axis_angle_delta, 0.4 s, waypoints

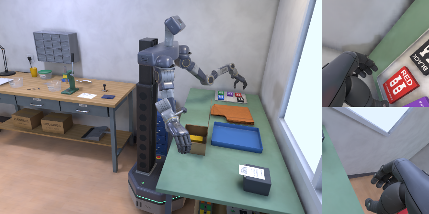R 331 -618 173, 26 -22 -94, 72 -61 34, 31, tips 15 24 124, 21 70 125, 4 70 126, -12 70 122, -27 72 109. L 520 692 86, -2 29 -96, -99 -14 -2, 64, tips 15 -7 125, 21 -86 125, 4 -87 125, -13 -87 121, -28 -89 109. Base. Camera 532 -1554 816, -30 86 -41, 94 34 3

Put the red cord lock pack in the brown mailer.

right position: 0.0 0.0 0.0; thumb: 0.0 -0.1 0.0; index: 0.0 0.0 0.0; middle: 0.0 0.0 0.0; ring: 0.0 0.0 0.0; little: 0.0 0.0 0.0
left position: 0.1 -0.1 -2.5; gripper: 6.4; thumb: 0.0 -0.2 0.0; index: 0.0 0.2 0.0; middle: 0.0 0.0 0.0; ring: 0.0 0.1 0.0; little: 0.1 0.1 0.0
base: 0.0 0.0 0.0
